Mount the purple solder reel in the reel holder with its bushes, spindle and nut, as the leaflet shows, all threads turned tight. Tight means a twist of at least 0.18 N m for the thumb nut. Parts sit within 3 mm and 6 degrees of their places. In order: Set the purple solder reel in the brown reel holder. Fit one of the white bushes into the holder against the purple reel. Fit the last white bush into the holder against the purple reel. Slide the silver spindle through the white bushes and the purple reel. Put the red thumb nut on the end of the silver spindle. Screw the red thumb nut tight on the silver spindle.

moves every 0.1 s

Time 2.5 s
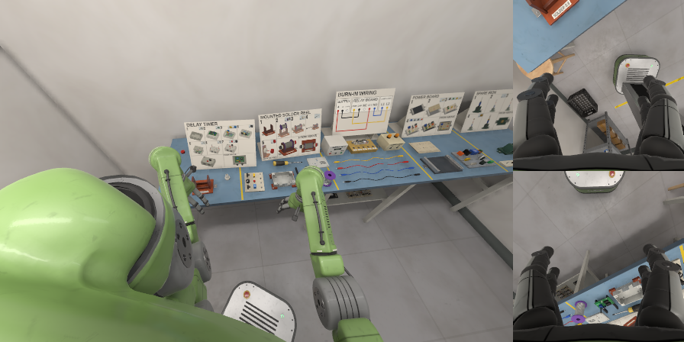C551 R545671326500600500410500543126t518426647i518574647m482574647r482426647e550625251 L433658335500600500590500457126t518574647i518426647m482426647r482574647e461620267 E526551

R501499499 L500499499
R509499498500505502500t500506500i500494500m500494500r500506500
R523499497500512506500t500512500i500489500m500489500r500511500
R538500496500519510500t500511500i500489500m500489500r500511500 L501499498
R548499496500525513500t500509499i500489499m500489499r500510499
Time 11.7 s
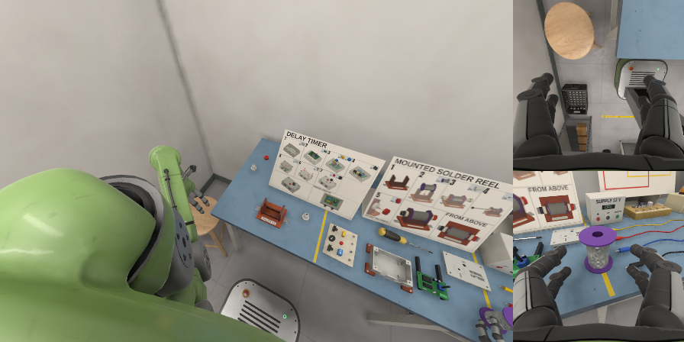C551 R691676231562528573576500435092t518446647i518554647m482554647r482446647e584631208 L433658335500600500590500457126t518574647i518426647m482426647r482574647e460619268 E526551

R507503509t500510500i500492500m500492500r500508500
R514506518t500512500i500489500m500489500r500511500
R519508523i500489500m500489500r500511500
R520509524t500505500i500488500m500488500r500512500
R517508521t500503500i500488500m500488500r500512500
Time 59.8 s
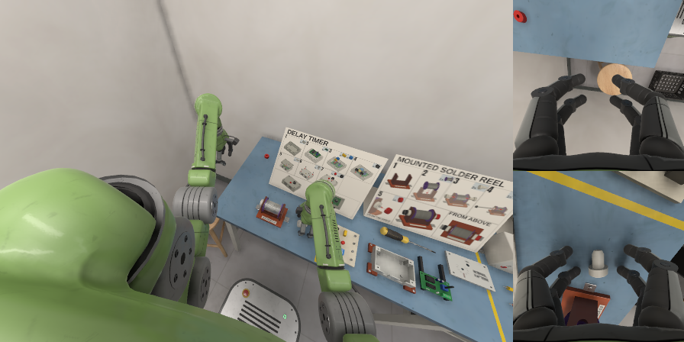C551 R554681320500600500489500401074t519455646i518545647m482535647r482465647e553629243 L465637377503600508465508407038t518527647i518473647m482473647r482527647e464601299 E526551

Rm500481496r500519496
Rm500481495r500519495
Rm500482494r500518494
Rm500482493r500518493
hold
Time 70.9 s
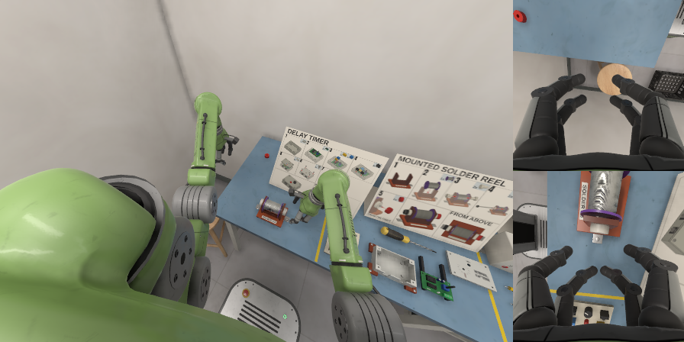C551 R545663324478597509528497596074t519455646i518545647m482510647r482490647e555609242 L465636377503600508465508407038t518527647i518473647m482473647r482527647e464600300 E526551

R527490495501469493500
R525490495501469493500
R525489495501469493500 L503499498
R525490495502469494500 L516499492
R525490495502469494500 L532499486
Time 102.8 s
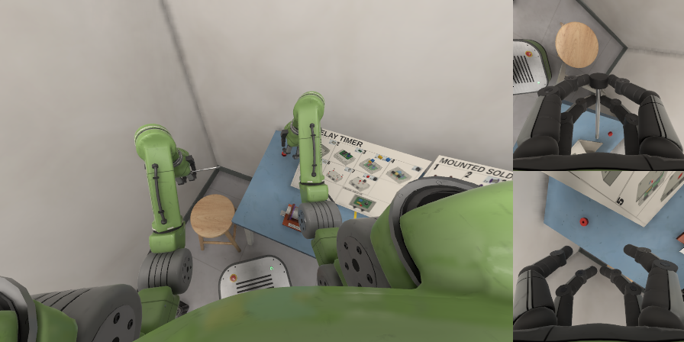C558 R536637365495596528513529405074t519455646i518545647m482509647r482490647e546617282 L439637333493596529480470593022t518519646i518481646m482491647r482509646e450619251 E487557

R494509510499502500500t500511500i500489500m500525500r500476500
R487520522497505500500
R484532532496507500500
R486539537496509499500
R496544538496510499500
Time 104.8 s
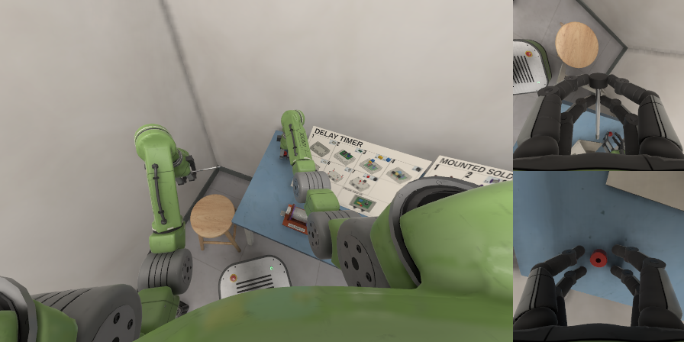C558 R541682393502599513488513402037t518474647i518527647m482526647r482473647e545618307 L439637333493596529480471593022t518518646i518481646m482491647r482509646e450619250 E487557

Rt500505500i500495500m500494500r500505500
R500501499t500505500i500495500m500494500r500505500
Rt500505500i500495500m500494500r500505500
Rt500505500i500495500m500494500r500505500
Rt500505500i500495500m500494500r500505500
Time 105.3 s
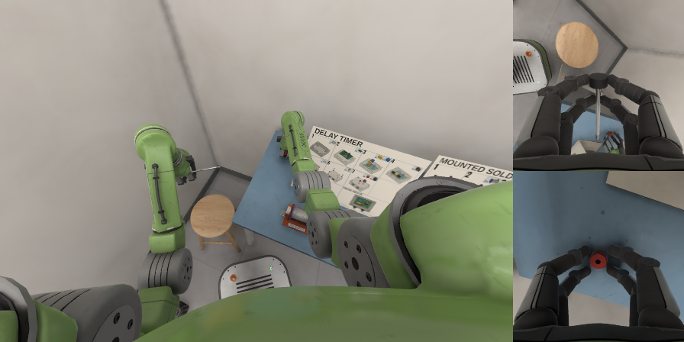C558 R541683393502599513488514402022t518482647i518520647m482520647r482480647e545618308 L439637333493596529480470593022t518518646i518481646m482491647r482509646e450619251 E487557

Rt500505500i500495500m500494500r500505500
Rt500505500i500495500m500494500r500505500
Rt500505500i500495500m500494500r500505500
Rt500505500i500494500m500494500r500505500
Rt500505500i500494500m500494500r500505500
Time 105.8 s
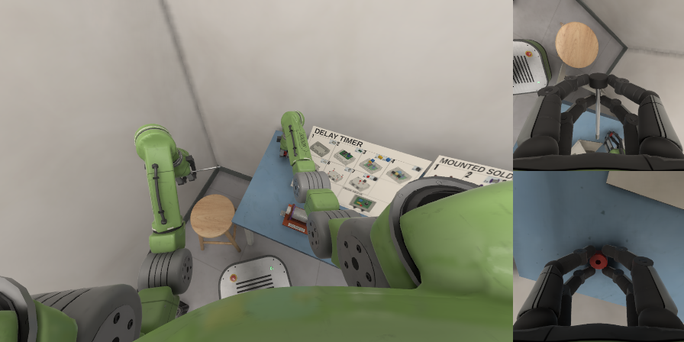C558 R541683393502599513488514402006t519490647i518512647m482512647r482488647e545618308 L439637333493596529480470593022t518518646i518481646m482491647r482509646e450619250 E487557

Rt500505500i500494500m500494500r500505500
Rt500505500i500494500m500494500r500506500
Rt500501500i500496499m500496499r500502499
Rt500503498i500495497m500494497r500506497 Li500517494r500482491
Rt500508496i500488494m500488494r500512494
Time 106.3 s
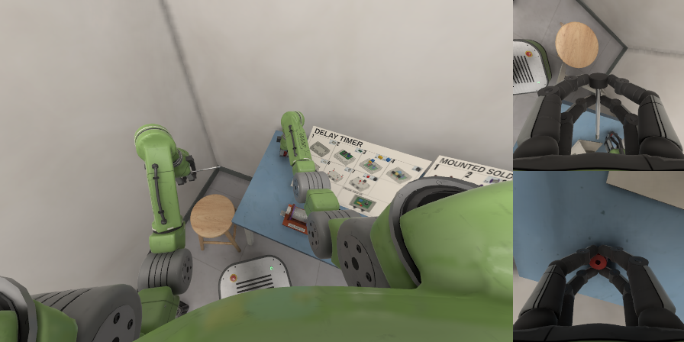C558 R541683393502599514488514402000t519493646i518507646m482506646r482492646e545619307 L439637333493596529480470593022t518519646i518481646m482491647r482509646e450619250 E487557

Rt500511495i500485493m500485493r500515493
Rr500513495
hold
Rt499507497
hold
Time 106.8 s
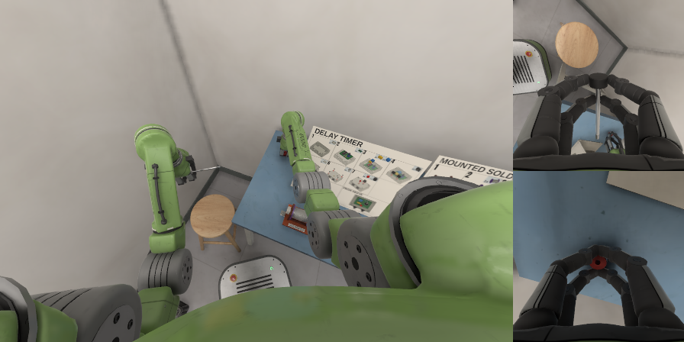C558 R541683393502599514488514402000t519496645i518504645m482502645r482496645e545619307 L439637333493596529480470593022t518519646i518481646m482491647r482509646e450619250 E487557

R500492499i500489495r500510495
R499482498
R493473493
R485469484
R475468473
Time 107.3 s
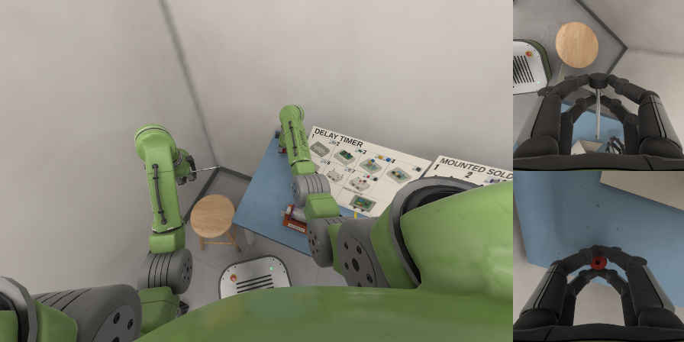C558 R538673390502599514488514402000t519497645i518504645m482502645r482496645e543618304 L439637332493596529480471593022t518519646i518481646m482491647r482509646e450619250 E487557

R466468463
R468468454499501500500
R477468448
R489469444
R498470442
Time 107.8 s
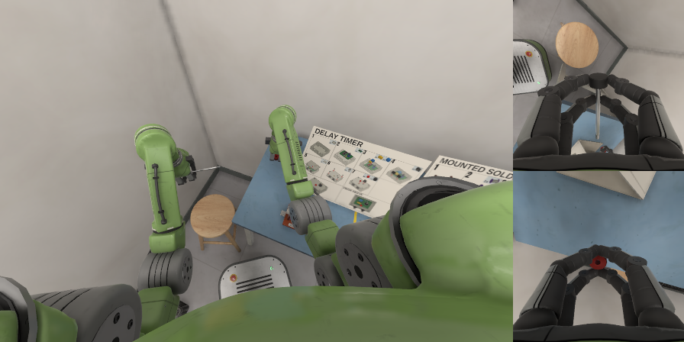C558 R525655364502599515487515402000t519497645i518504645m482502645r482496645e541620286 L439637333493596529480471593022t518519646i518481646m482491647r482509646e450619250 E487557

R505474446
R508478453
R508483463
R507487472
R504493483498501500500
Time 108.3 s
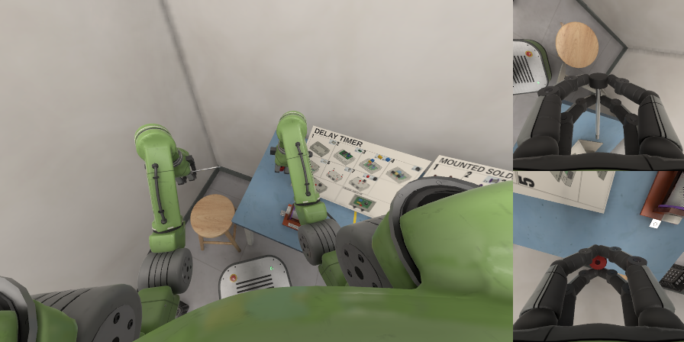C558 R528645344502599515487515402000t519497645i518504645m482502645r482496645e544616268 L438637333493596529480471593022t518519646i518481646m482491647r482509646e450619251 E487557

R502497492
Rm500492496r500510496
R500500499t499504498i500492497m500495497r500507497
Rm500494497
Rt499505498
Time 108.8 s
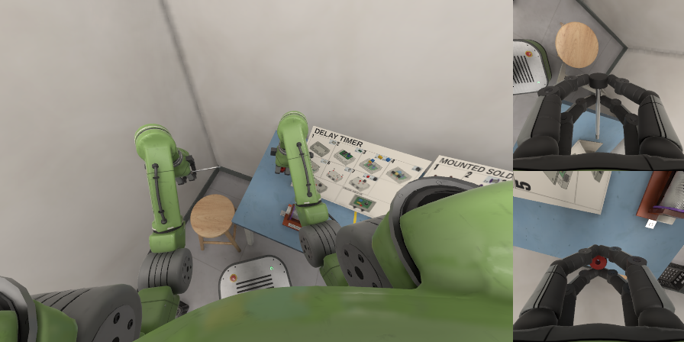C558 R529645343502599513486514402000t519496646i518505646m482502645r482496645e545615267 L438637333493596529480471593022t518519646i518481646m482491647r482509646e450619251 E487557

Ri500491496
R501501498
hold
R501500499
hold
hold
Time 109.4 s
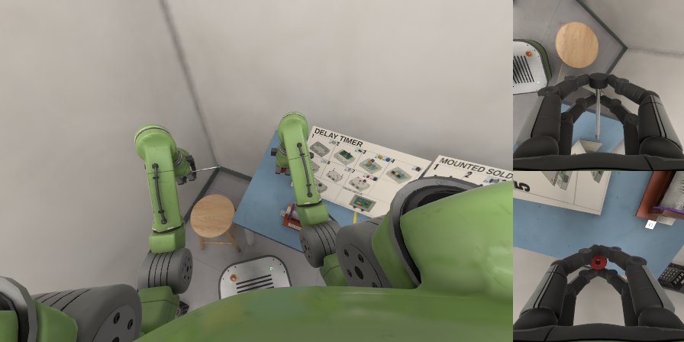C558 R529645343502599513486513402000t519496646i518505646m482502645r482496645e545615267 L438637333493596529480471593022t518519646i518481646m482491647r482509646e450619251 E487557

B500500499
B498500491
B495501478
B491502464
Rm500493497r500508497 B489502452
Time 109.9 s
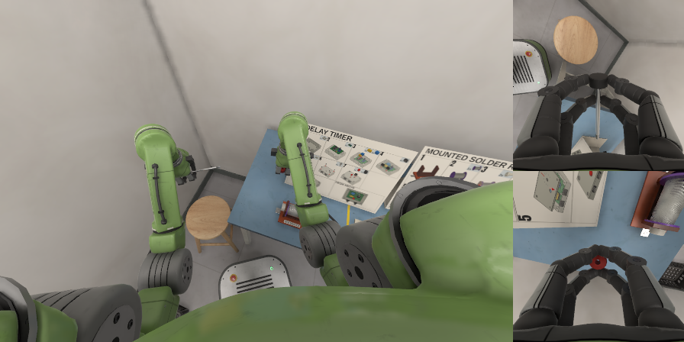C558 R529645342502599513486513402000t519496646i518505646m482502645r482496645e544615267 L439637332493596529480471593022t518519646i518481646m482491647r482509646e450619250 E488557

Rt499506497r500508496 B486503442
Ri500490495m500492496 B485503433
B483504427
B483504423
Rt499507497m500492496r500509496 B482504423
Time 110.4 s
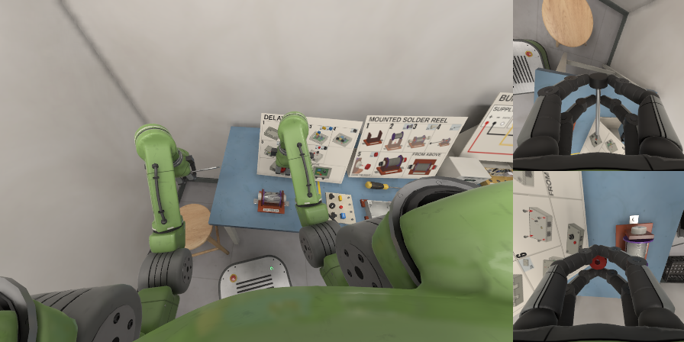C558 R529645343502599513486513402000t519496646i518504646m482502645r482496645e543615269 L438637333493596529480471593022t518519646i518481646m482491647r482509646e449619250 E487557

Ri500490495 B483504425
Rr500510496 B484504430
Ri500489495m500491496 B485503436
B487502446
B490502458
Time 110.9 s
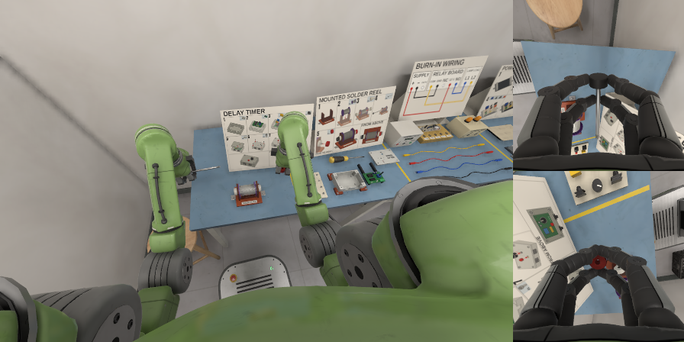C558 R529645343502599513486514402000t519497646i518504646m482502645r482496646e545615267 L438637333493596529480470593022t518519646i518481646m482491647r482509646e450619251 E487557

Rr500511495 B494502471
Rm500490495 B497501485
Rt499507496i500488494
Rr500511494
Rt499508496
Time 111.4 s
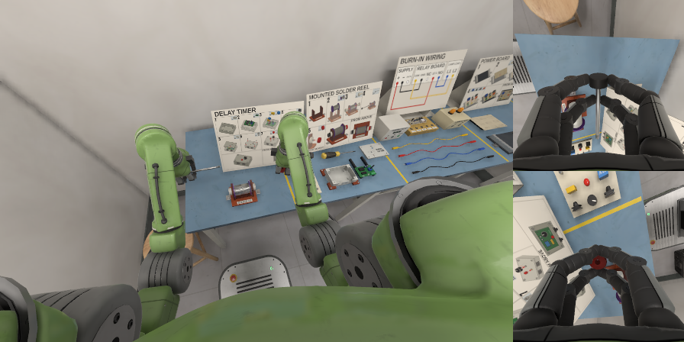C558 R529645343502599513486513402000t519497645i518504646m482502645r482495646e545615267 L439637333493596529480471593022t518519646i518481646m482491647r482509646e450619251 E487557

hold
hold
R498502498496503504500 L492509494498500499500
R496505499491507509500 L484521489495500499500
R495507500486511513500e502487517 L480533485492500499500
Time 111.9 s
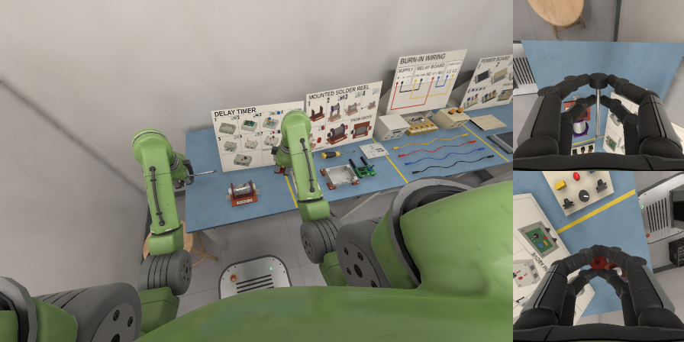C558 R527647343494600505479503402000t519497645i518504646m482502645r482495646e545613269 L434643330494597524479475595022t518519646i518481646m482491647r482509646e449620250 E487557

R494508499484513515500e503489519 L483540484490500498500
R494508499483513516500t499506497i500489495m500491496r500511495 L495545485488500498500
R494509498483513516500 L507546487488500498500
R494509498483514516500t499507497i500488495m500490495r500512495e506494516 L516540490490500499500
R494510498483514516500 L520530494493500499500
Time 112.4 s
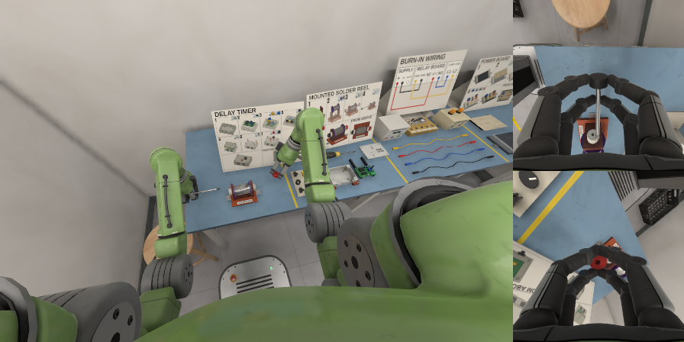C558 R523651341467592481462468413000t519497646i518504646m482502645r482495646e547607278 L435664323497600506479494598022t518519646i518481646m482491647r482509646e449625248 E487557

R494510498483514516500 L518521496495500499500
R493510498483514517500 L514515497496500499500
R493510497483514517500 L508508498
R493511497483513516500
R493511497483513516500
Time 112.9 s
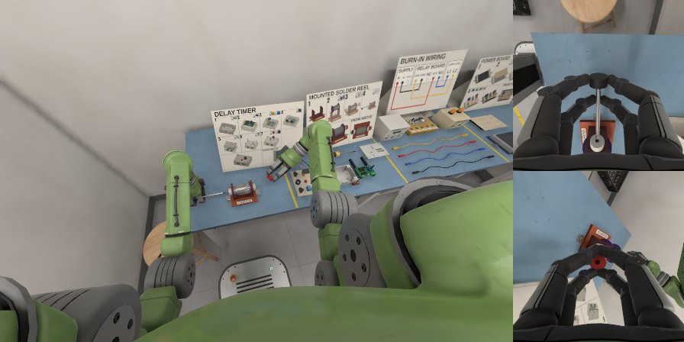C558 R518657340433566465459429443000t519497646i518504646m482501645r482495646e552606285 L440671322498600500479500598022t518519646i518481646m482491647r482509646e450626248 E487557

R493511497483514516500
R493511496484514516500e508513504
R493511496483514516500
R492511496483514516500
R492512496483514516500
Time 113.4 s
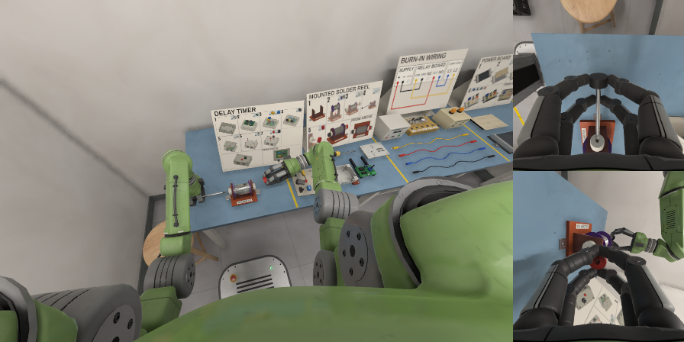C558 R514661339410532470474406479000t519497646i518504646m482501645r482495647e555611288 L440670322498600500479500598022t518519646i518481646m482491647r482509646e450626248 E487557

R492515496485512514500
R492519496488510511500
R492521496493507507500
R493521496497503503500
R496513498
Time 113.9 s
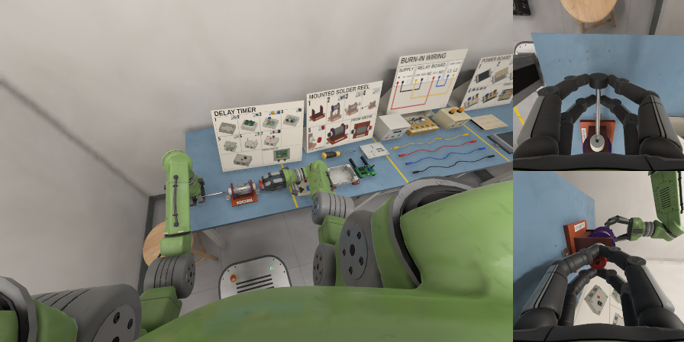C558 R510671338403513478487401497000t519497646i518504646m482501645r482495647e557618289 L440670322498600500479500598022t518519646i518481646m482491647r482509646e450626248 E487557

hold
hold
hold
hold
hold
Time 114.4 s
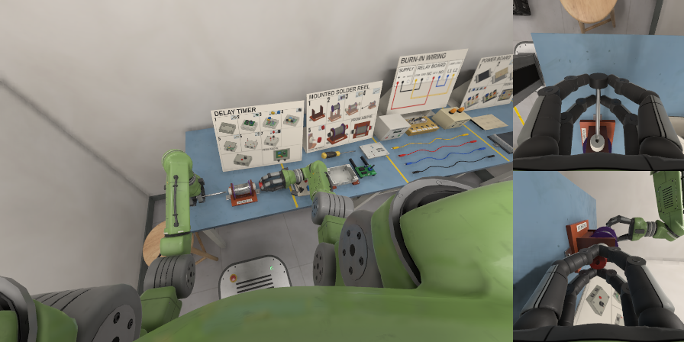C558 R510671338403514478486401497000t519497646i518504646m482501645r482495647e557619289 L440670322498600500479500598022t518519646i518481646m482491647r482509646e450626248 E487557

L501500500
R500499500
Re497517489
hold
hold
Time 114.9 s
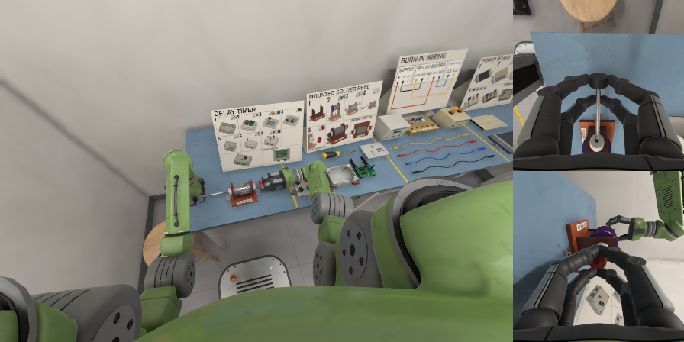C558 R510671338403514478486401497000t519497646i518504646m482501645r482495647e557619289 L441671322498600500479500598022t518519646i518481646m482491647r482509646e450626248 E487557

L501499498
L503499498
L504499499
L504499500
L503500500
